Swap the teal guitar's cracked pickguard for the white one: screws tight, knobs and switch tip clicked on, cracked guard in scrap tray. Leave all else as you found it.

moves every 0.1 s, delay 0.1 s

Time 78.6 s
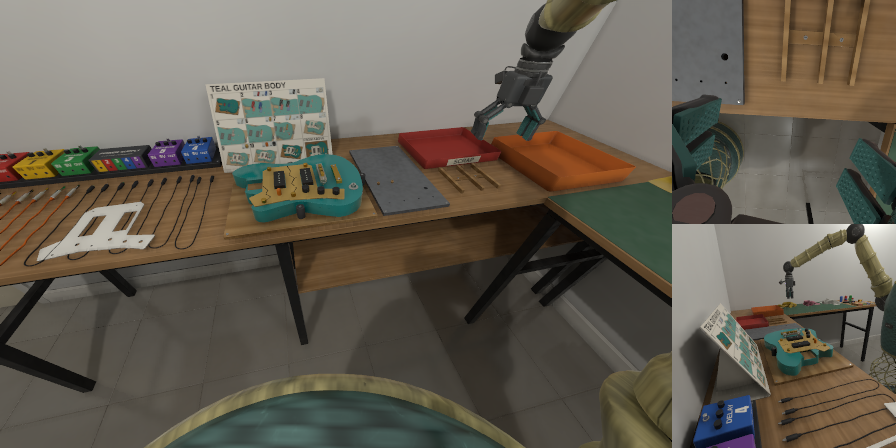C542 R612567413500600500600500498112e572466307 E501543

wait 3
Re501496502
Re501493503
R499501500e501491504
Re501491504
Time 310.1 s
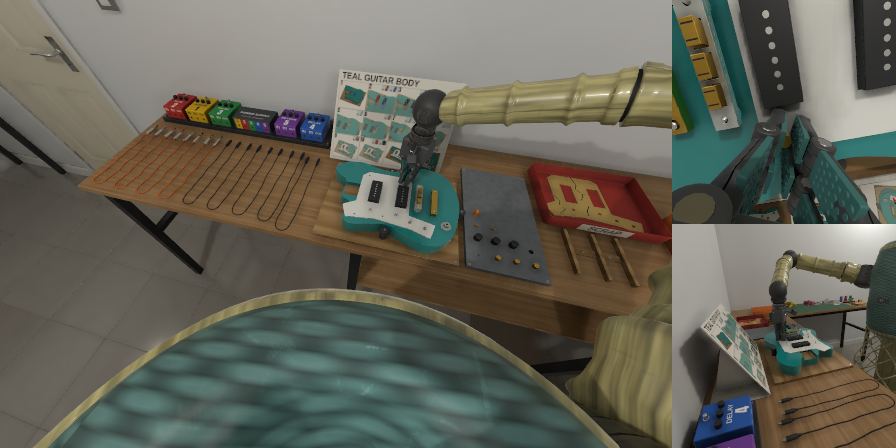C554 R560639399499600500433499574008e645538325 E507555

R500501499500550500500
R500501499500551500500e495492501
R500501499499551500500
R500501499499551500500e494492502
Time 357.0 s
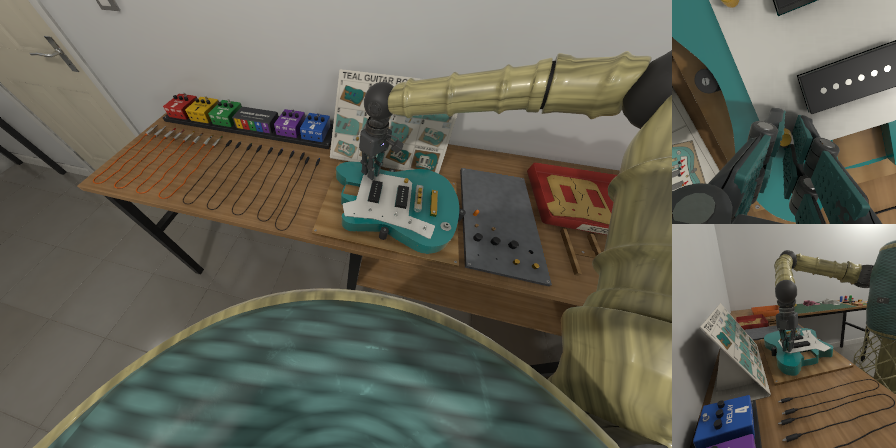C554 R530639406500600500426500432009e625542343 E507555

hold
R500502500499502500500
R500502500500518500500
R500502500500538500500e497493500
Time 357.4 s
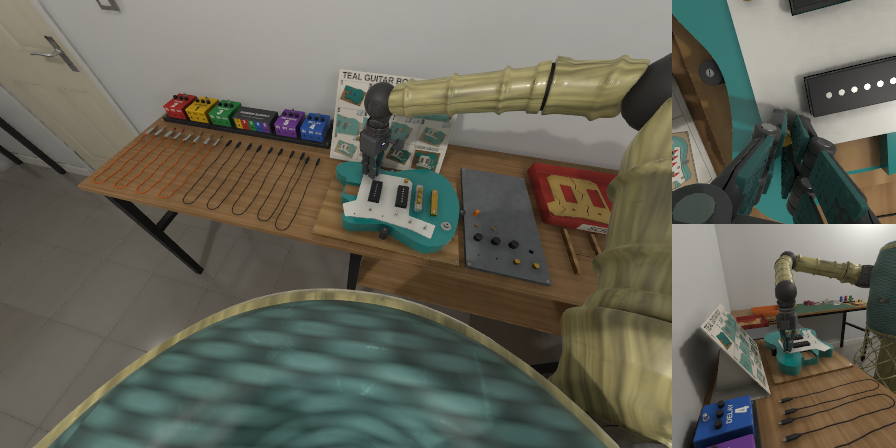C554 R530639406499600500427499432008e626543343 E507555

R500502500500549500500e497493500
R500502500500551500500
R500502500500551500500e495491500
R500502500500551500500
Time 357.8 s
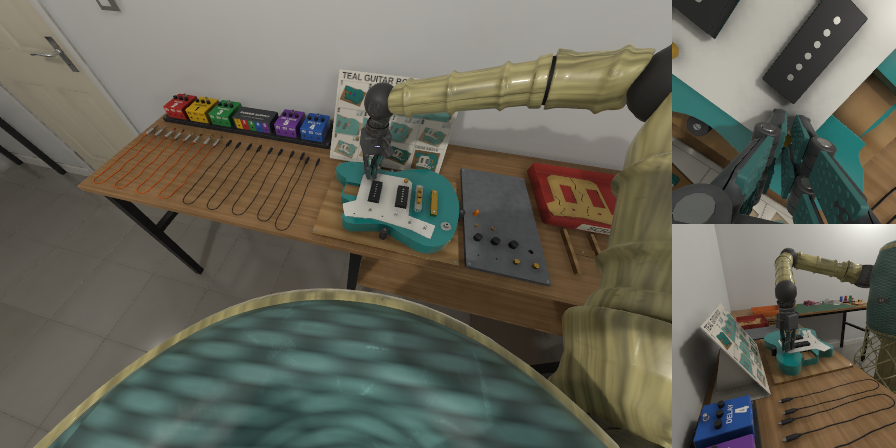C554 R530639406499600500400499496007e624539343 E507555

R500502500500552500500e495490500
R500502500500552500500
R500502500500551500500e493489500
R500502500500551500500e493490500
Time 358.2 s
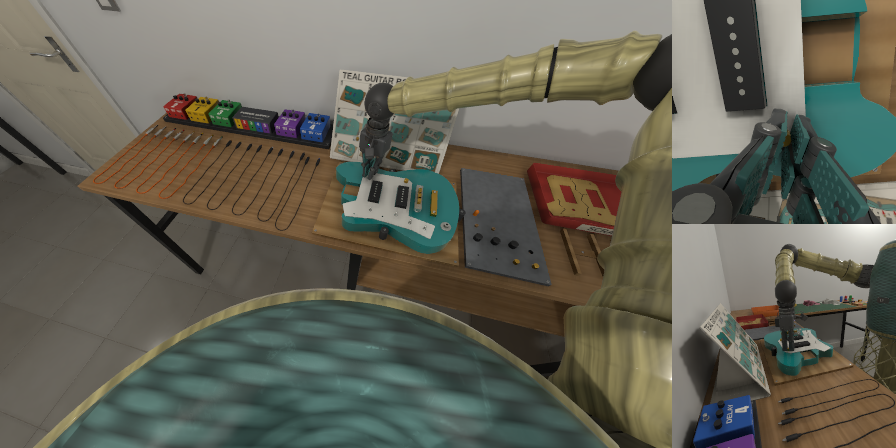C554 R530639406499600500425499566007e622535343 E507555

R500502500500552500500
R500502500500552500500e491486500
R500502500499552500500e492488500
R500502500500553500500e490487500
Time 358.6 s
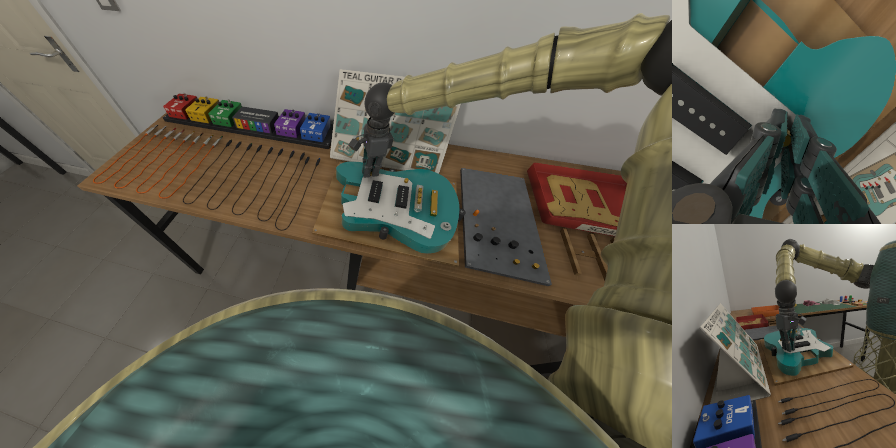C554 R531639407499600500494500600007e619529342 E507555

R500502500500553499500
R500502500500553500500e487484500
R500502500500554500500
R501502500499554500500e485483499
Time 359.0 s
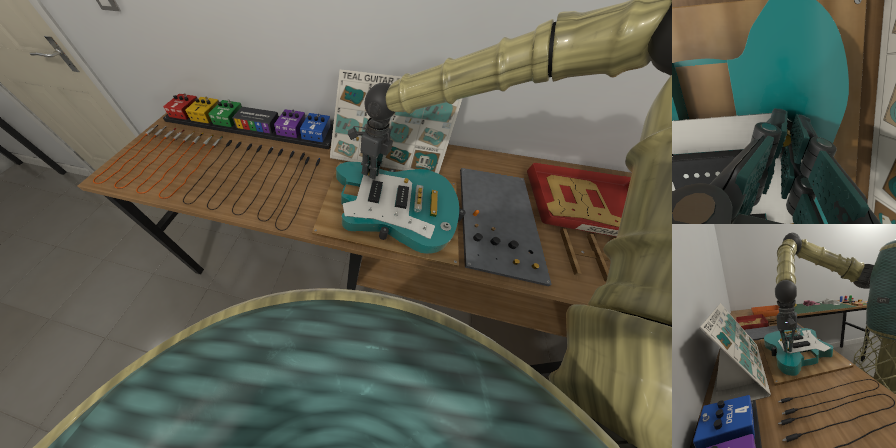C554 R531639407499600500567500574007e614523342 E507555

R500502500499553500500e485484499
R500502500500553499500e483483499
R500502500500554499500
R500502500500555499500e477479498
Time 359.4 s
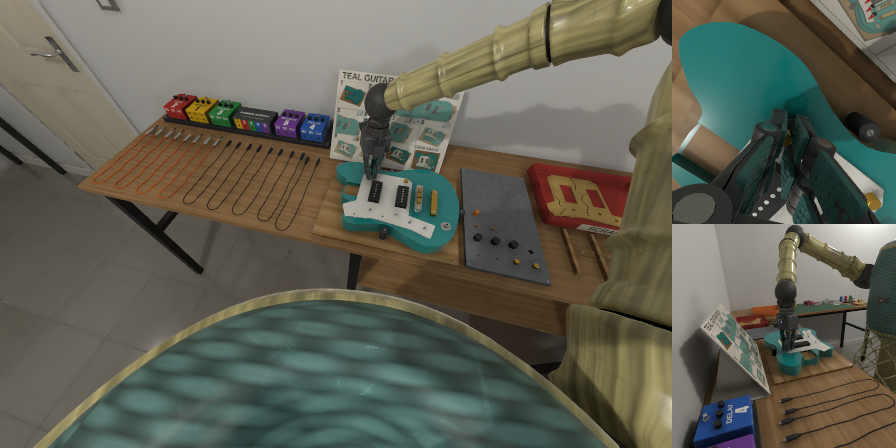C554 R530639407499600500600501503007e607515341 E507555

R501502500499556499500
R501502500499557500500e471477497
R501502500500559499500e468477497
R501502500500559499500
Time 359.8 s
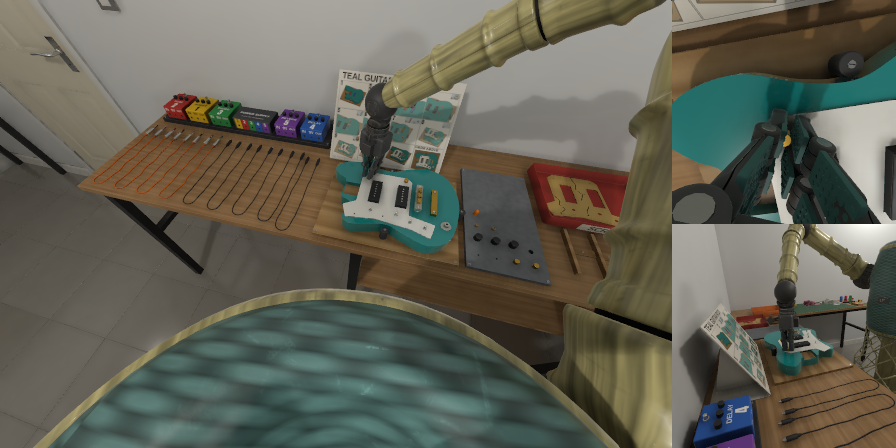C554 R531639407499600500568501426007e597505340 E507555

R501502500500558499500e463479496
R501502500499558499500
R501502500499547499500
R501502500500524499500
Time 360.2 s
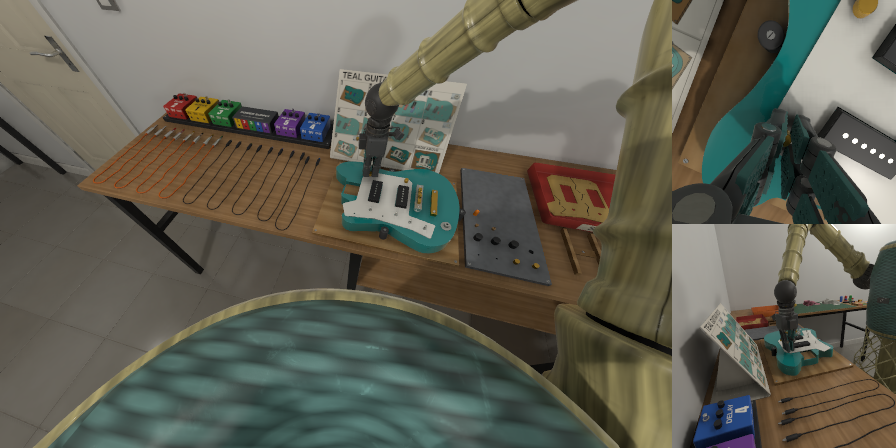C554 R531639407499600500488499401007e582496338 E507555

R501502500500507499500e494498500
hold
hold
R501502500500500499510
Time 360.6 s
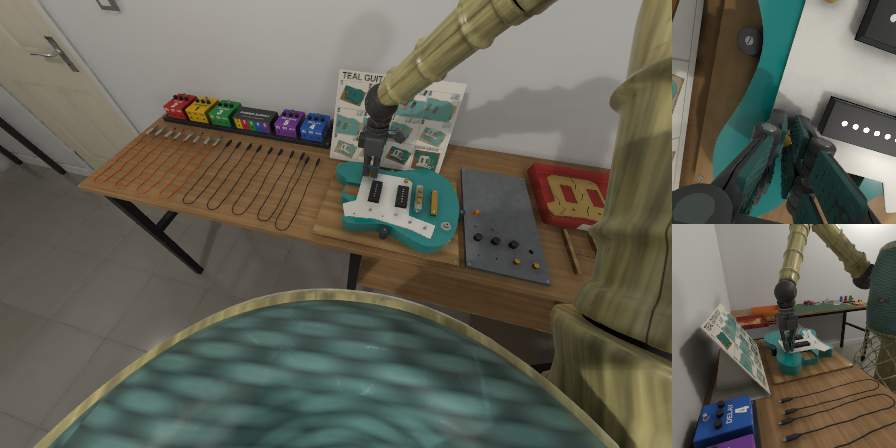C554 R530639407499600500476499403007e577494338 E507555

R501502500500500499507
hold
hold
R499496499500489500500
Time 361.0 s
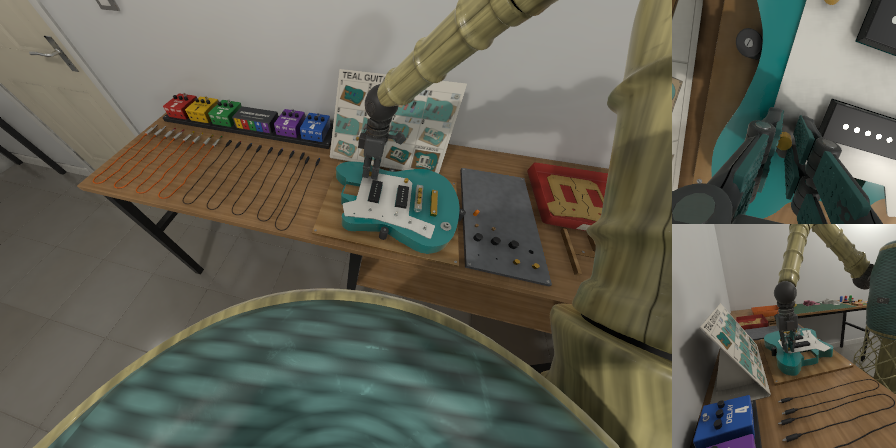C554 R531640406499600500475499403014e577494338 E507555

R499491499500465500500e526507500
R500490500500448500500e538514501
R501495501500443500500e538519503
R500500500500443500500e535522505
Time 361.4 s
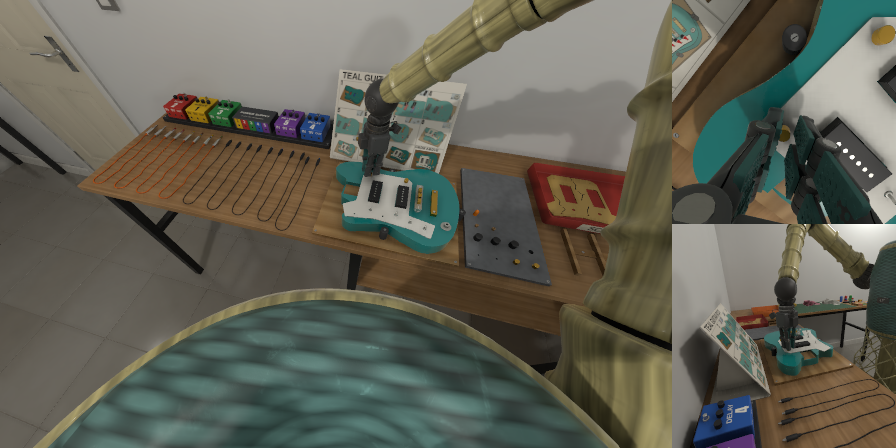C554 R531636406500600500532500405014e586497338 E507555

R499500500500443500500
R500500500500443500500e529523504
R500500500500444500500
R500500500500445500500e524523503
